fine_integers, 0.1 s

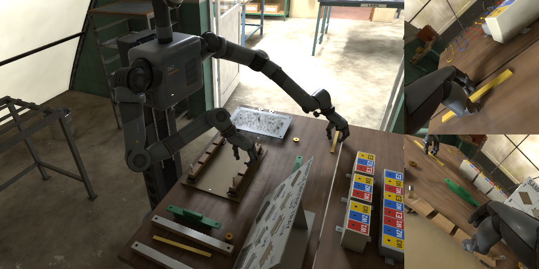R 426 4 99, 0 0 -100, 97 22 0, 40, tips 17 18 123, 26 75 125, 6 75 124, -15 75 121. L 659 469 18, 0 0 -100, -98 -18 0, 30, tips 17 -23 124, 26 -70 125, 6 -70 125, -13 -40 67. Base. Camera 920 -827 893, -54 62 -57, 78 62 -6
42590,368,9855,19548,24570,52,4028,1687,1814,12348,2610,7509,12483,560,7477,12427,-1512,7523,12093,65943,46865,1765,24102,-20118,9,2990,1722,-2340,12398,2559,-6981,12491,560,-6979,12476,-1306,-3979,6684,0,0,0

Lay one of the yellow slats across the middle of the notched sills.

43765,-733,10435,19548,24562,59,4023,1702,1745,12344,2618,7495,12484,560,7461,12425,-1545,7485,12089,65959,46872,1637,24104,-20119,5,1831,1721,-2925,12398,2461,-6397,12489,560,-6490,12475,-1300,-3980,6673,-25,0,0
